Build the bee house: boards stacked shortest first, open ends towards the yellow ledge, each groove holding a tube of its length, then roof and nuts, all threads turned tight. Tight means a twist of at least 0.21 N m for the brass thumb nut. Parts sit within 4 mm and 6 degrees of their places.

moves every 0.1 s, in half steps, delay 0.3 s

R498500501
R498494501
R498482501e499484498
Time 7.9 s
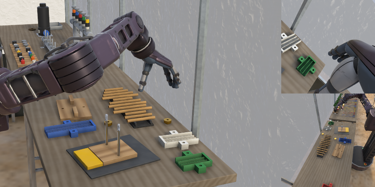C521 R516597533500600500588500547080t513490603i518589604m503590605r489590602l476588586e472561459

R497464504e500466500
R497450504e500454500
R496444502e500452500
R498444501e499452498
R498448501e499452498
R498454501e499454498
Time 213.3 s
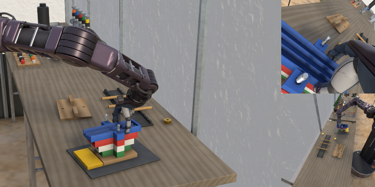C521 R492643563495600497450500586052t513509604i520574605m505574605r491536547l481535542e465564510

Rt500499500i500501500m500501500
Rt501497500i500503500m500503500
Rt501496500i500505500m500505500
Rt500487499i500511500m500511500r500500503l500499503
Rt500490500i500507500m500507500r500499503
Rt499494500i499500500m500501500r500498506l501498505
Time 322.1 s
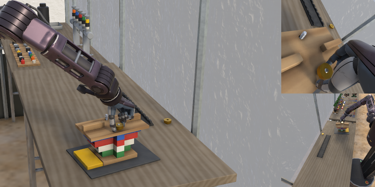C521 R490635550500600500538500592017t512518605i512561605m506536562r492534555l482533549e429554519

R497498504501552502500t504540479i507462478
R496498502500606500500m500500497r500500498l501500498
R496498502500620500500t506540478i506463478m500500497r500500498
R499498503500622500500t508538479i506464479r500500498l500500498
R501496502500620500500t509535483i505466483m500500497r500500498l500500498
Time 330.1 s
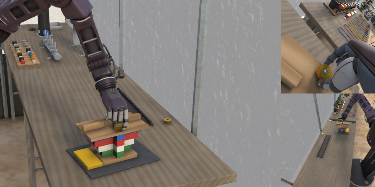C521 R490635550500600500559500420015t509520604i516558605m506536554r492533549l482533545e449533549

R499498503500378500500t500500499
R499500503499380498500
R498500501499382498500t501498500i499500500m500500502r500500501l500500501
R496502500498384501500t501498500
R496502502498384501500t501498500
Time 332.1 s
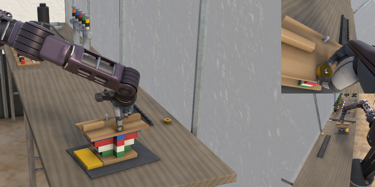C521 R489636550500600500486500599011t513523604i512557605m506536556r492533551l482533546e436564522

Rt501515496i503485496m500500498r500500498
Rt501511497i502490497m500501498r500501498
Rt501509498i501492498l500501499
R497498504500504500500t501511497i501491498
R497498504500536500500t502517495i502485496r499501500
R497496504500578500500t503525491i504478492m500500501
R496496502500610500500t504528490i504477491r499501499
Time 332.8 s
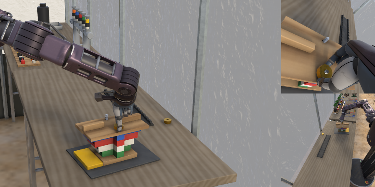C521 R489635550500600500486500599013t512521604i512557605m506537553r492534548l482534544e436563522

R496496502500618500500i504477491r500501499
R498496501500620500500r500501499
R499496503500622500500t506524492i503479492m500501499
R497496504500622500500t509522492
R500496504500620500500t510522493i499479492
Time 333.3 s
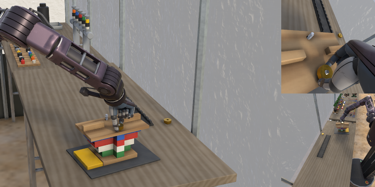C521 R489635550500600500555500583012t509522604i515556605m506537553r491535547l482535543e427549519

R500496504499618498500t510520493i501481493
R499496503499620498500t508519494i501482494
R499496503498620501500t506517495i501485496e562482579
R499496503498620501500t505514496i501487496e559492578
R499498503498620501500t500506499i501495499
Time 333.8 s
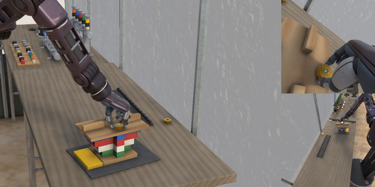C521 R489635550500600501600500497012t512522604i514557605m506538552r491536547l482535543e439533535

R499498503500614500500t498500500i501500500e544512557
R497498504500546500500t499498500i501502500
R499498503500460500500t501496500i501504500
R498498501500398500500t501492500i500506500m500499503r500499502l500499502e462490452
R496498502502382499500t501495500i499505500m500498506r500498505l500499503
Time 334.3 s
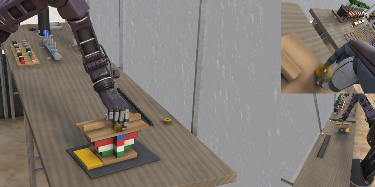C521 R489635550500600500555500416015t511521605i514558606m506538552r491536547l482535543e450533550

R495500503500414500500i499502500m500498506r500500504
R496500502500458500500i499500500m500499506r500500502l501498503
R499500503r500500502l501498503
Rm500501503
hold
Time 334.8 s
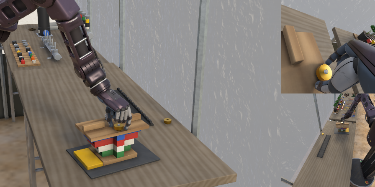C521 R489635550500600500596500471023t512515605i513564606m506536558r492535551l482534546e441532539

Rr500500502
Rl500501501
R499500498r500500502
hold
R500500500l500500501
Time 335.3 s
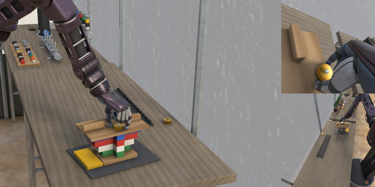C521 R489635550500600500596500472023t513515605i513564606m506537562r492534554l482532549e441532539

hold
hold
hold
hold
hold
R498484501
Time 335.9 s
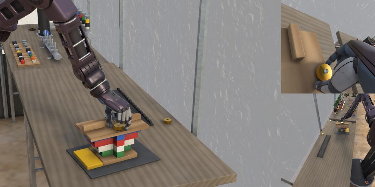C521 R489635550500600500596500472023t513515605i513564606m506537562r492534555l482532550e441532538

R498470501
R499470503e487480500
Re483502477
Re479522461
Re474528455
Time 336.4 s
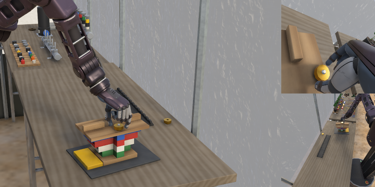C521 R489632550500600500596500472023t513514605i513564606m506537562r492534555l482532550e439529539

Re475532456
Re476534458
Re477536460
Re476536463
Re478538466
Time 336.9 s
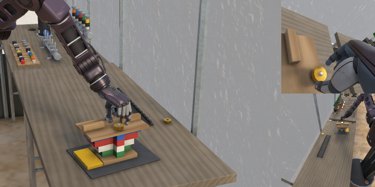C521 R489631550500600500596500472023t513514605i513564606m506537562r492534555l482532550e434535529

Re478538468
Re479538470
R503496505t500498500i500502500e482536475
R513484527500494500500e497530488
R529472553500488500500t500499500
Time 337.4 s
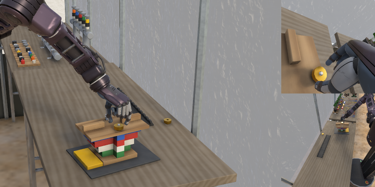C521 R489631550500600500596500472023t513514605i513564606m506537562r492534555l482532550e428544521

R544476579500482500500
R552488593500478500500
R558498599500478500500
R558500599499478498500
R556500600499478498500
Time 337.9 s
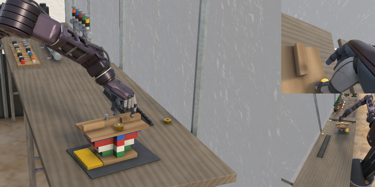C521 R495627560500600500598500480025t512513605i513566606m506537562r492534555l482532550e433553521

R556502600499476498500
R556508600500476500500
R555514598500476500500
R552524597501476497500
R551534593501476497500
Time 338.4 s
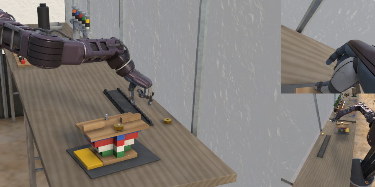C521 R509628584500600500600500499025t512513605i513566606m506537562r492534555l482532550e446578532

R549546590501476497500e535548583
R549554585499478498500
R546560580499478498500
R542566575499478498500
R535570565501480497500
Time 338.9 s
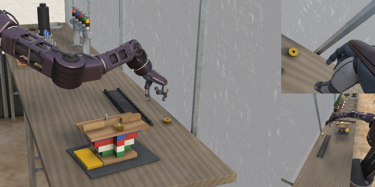C521 R522636607499600500598501520025t512513605i513566606m506537562r492534555l482532550e456594553

R527572549501486497500
R515562528501492497500
R507548510
R500526500
R498510496
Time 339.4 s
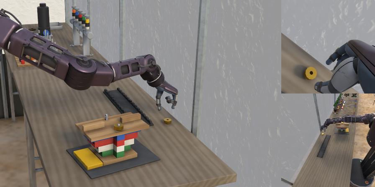C521 R532652623499600500594501535025t512513605i513566606m506537562r492534555l482532550e458601573

hold
hold
hold
hold
hold
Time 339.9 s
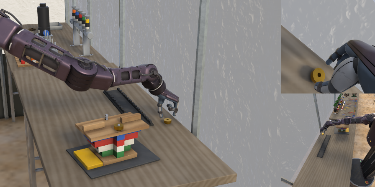C521 R532657623500600500594500535025t512513605i513566606m506537562r492534555l482532550e458602574

hold
R496496500
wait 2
R498498501
hold
R498506501
R498518501
R496528502t500506500i500495500
R496530502
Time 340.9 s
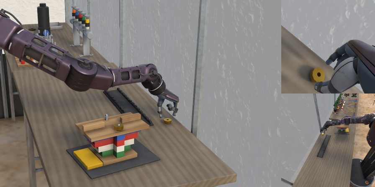C521 R532657623500600500594500535025t512513605i513566606m506537562r492534555l482532550e458602574

R498522501i500495500
R498512501t500505500i500494500
Rt500505500i500494500
Ri500494500
Rt500503499i500496499
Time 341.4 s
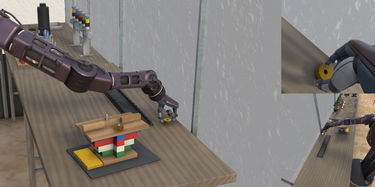C521 R532663623500600500594500535016t513519605i513560606m506537562r492534555l482532550e457605576

Rt501509497i501491497m500500499r500500499l500501498
R497488499t501515496i502486496m500500497r500500497l501500498
R497472499t501516496i502485496l501500498
R494446496500496500500i502485496m500500497l501500498
R489422492500490500500m500500497r500500498l501500498
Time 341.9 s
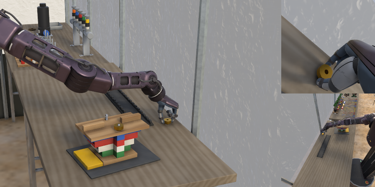C521 R532663623500600500594500535013t513521604i513557605m506537561r492534554l482533549e457605576

R476408478500480500500i502485495r500500498
R460408461500464500500m500500497r500500498l500500498
R444416447500452500500
R438422439500444500500m500500498r500500498l500500498e479444395
R434430436501444502500m500500498r500500498l500501498
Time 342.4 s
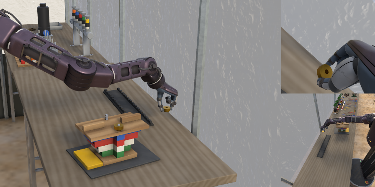C521 R529646620500600500588500547013t512521604i512556605m506537557r492534551l483533546e458598564

R434440436501444502500
R434452436501446502500
R434462434500446500500m500501499r500501499l500501499
R434474434500448500500
R433482432501448502500
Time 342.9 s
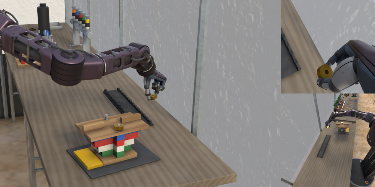C521 R514630604500600500559500581013t512521604i512556605m506537554r492534549l482534544e451585541

R433488432499450503500
R433492432499452503500r499501499l500501500
R433494432500452500500
R434496434500454500500
R434498434500454500500
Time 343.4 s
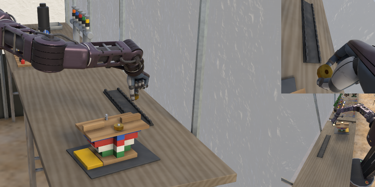C521 R497626588500600499520501598013t512521604i512556605m506538553r492535548l482535543e442570527

R435498433501454502500
R443498440501460502500
R456498454501468502500
R472500473500480500500
R488500488
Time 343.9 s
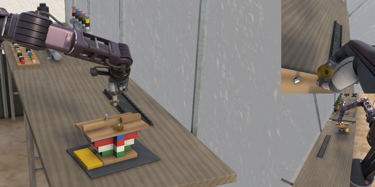C521 R482625572500600500483500598013t512521604i512556605m506538553r491536547l482535543e435556522

R495500498498498501500
hold
R499500503
hold
hold
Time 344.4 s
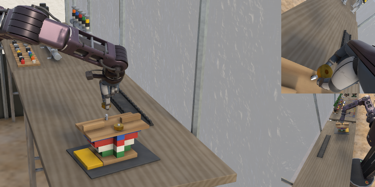C521 R478625568500600500474500596013t512521604i512556605m506538553r491536547l482535543e433553522

R501500502
R502500504
hold
hold
hold
hold
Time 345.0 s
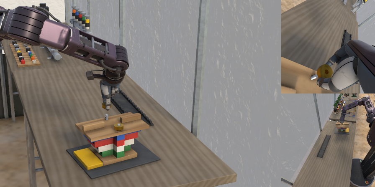C521 R479626568500600500474500597013t512521604i512556605m506538553r491536547l482535543e433554522

R499504503
R499508503
R498512501
R498512501
R497512504
R497510504
R499510503
R498512501
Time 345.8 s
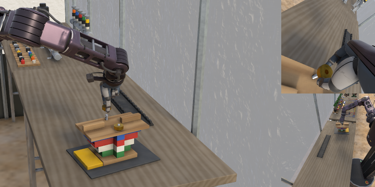C521 R479628568500600500474500597013t512521604i512556605m506538553r491536547l482535543e434555522

R498512501
R498510501
R499510503
R499512503
R499512503
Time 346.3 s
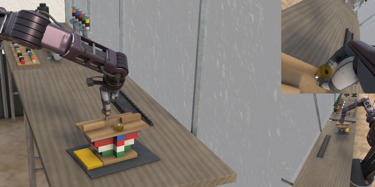C521 R478631568500600500474500597013t512521604i512556605m506538553r491536547l482535543e435557522

R499510503
R498510501
R498510501
hold
R499498503
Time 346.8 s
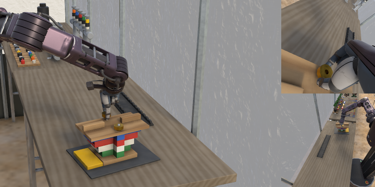C521 R479634568500600500474500597013t512521604i512556605m506538553r491536547l482535543e435558522

hold
hold
hold
hold
hold
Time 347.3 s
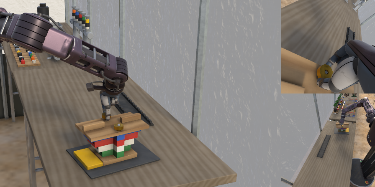C521 R479635568500600500474500597013t512521605i512556605m506538553r491536547l482535543e435558522

hold
hold
Rt502528489i505475490m500499501l500499501
Rt505540479i508463479r500500501e498514496
Rt505542477i508462477
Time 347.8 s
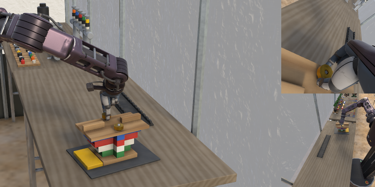C521 R479634568500600500474500597013t512521605i512556605m506538553r491536547l482535543e435558522

Rt506542477i509461476m500500499r500501500l501500499e494524492
hold
Re495518494
Rr500500499
Re497516495
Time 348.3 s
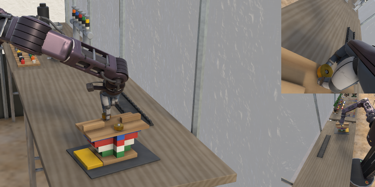C521 R479635568500600500474500597011t512523604i513556605m506537553r491536548l482535543e434562521

hold
R499500503500518500500t503525490i505475490e486510489
R499500503500556500500t500503500i500498500
R501498502500588500500t500499500i500501500
R500498500500604500500t500501500e444466471
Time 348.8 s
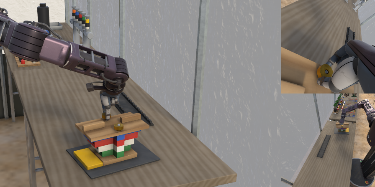C521 R479635568500600500475500597011t512523604i512556605m506537553r491536547l482535542e433564520

R500500500500596500500
R501498502502574499500t502504500m500499507r500498507l500498505
R501500502500552500500t503516496i502486497m499499508l500498506
R501498502500542500500t504528490i504473490m499500505r500499504l500499504
R501498502500542500500t505537482i506465482m500501498r500501498l500501499
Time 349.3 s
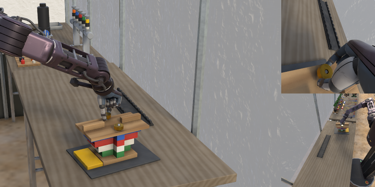C521 R479635568500600500543500590015t511521605i512559605m506537553r491536547l482535543e423557515

R498500505500542500500t505534484i503467484m500500497r500500498l501501498
R494498507500544500500t509537481i498465480r500500498l501501498
R499498503500548500500t512538479i503464479m500500498r500500498l501501498
R503498501500552500500t511533484i504469485m500500498
R501498502500554500500t510526490i503476491m500500498r500501498l500500498
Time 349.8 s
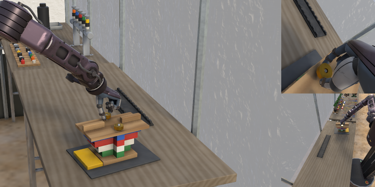C521 R478635568500600500572500569010t508524604i515557605m505537557r491535551l482534546e423550516

R499500503500570500500t507518494i501485495m500500498r500501498l500500498
R500498504500590500500t505513496i497488496
R499498507499604498500t508518494i493482493m500501499l500501500
R500498504499604498500t506519494i500480493
R502498504499576498500t500508498i502492498
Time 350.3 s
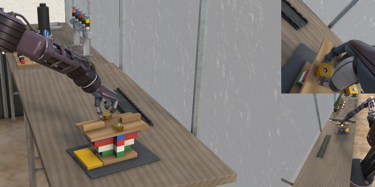C521 R479635567499600500596501526011t510524604i519557605m505537554r492536548l482534543e422559514

R502498504500544500500t497500500i504501501m500499501l500499500
R502498504498520501500t498498500i503504501
R499498503498514501500
R498500501498514501500i502502500
R498500501500514500500i501497499
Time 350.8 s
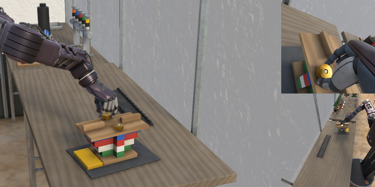C521 R479634568501600501594500465014t511520605i516558606m505537554r492536548l482535543e431565519

R501500502500512500500t500501499
R501500502501512502500
R500500500500514500500t501501499
R500498500500514500500
R499500503498512501500t501502500e519478513
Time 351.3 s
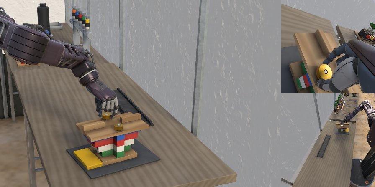C521 R479634568500600500589500455015t510519604i518558605m505536554r492536548l481534543e433566520

R499500503498514501500t501503500
R499500503498514501500e522468518
R499500503500514500500t502503500e525458526
R500500504500512500500e526458527
R500500504500512500500e522468523
